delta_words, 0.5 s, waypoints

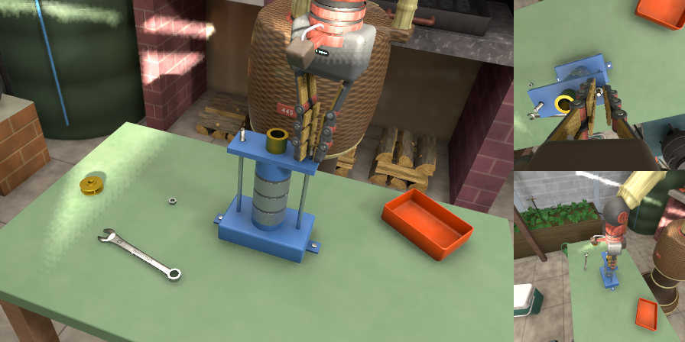R 103 342 500, 0 100 0, 85 0 -53, 12. Camera 547, 4 62 79, 100 -6 0

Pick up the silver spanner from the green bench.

R left 1 tipaway 0 open 15
